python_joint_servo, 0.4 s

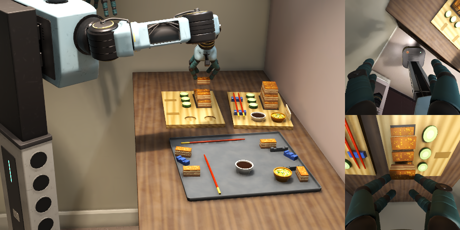R joints 98 32 -110 80 103 -56 -98, 589 -106 117, 20 27 -94, -80 61 0, 44, tips 19 -30 131, 19 30 131, -19 22 130, -19 -22 129. L joints 149 59 -117 122 -54 97 -32, 349 219 335, 0 0 -100, 0 -100 0, 112, tips 19 66 131, 19 -66 131, -19 -66 131, -19 66 131. Torso joints 732. Base. Camera -676 -1403 789, 59 69 -43, 76 -65 2
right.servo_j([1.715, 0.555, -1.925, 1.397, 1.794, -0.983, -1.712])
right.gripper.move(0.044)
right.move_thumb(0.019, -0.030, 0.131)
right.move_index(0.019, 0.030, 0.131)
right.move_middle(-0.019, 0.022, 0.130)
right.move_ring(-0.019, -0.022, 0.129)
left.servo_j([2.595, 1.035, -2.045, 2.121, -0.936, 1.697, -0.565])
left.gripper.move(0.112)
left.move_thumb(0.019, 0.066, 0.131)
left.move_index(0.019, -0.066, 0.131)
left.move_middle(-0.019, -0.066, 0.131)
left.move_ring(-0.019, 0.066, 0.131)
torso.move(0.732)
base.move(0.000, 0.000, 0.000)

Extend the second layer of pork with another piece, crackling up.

right.servo_j([1.701, 0.537, -1.919, 1.386, 1.793, -0.969, -1.731])
right.gripper.move(0.029)
right.move_thumb(0.019, -0.026, 0.131)
right.move_index(0.019, 0.025, 0.130)
right.move_middle(-0.019, 0.025, 0.131)
right.move_ring(-0.019, -0.025, 0.130)
left.servo_j([2.594, 1.037, -2.046, 2.123, -0.938, 1.695, -0.566])
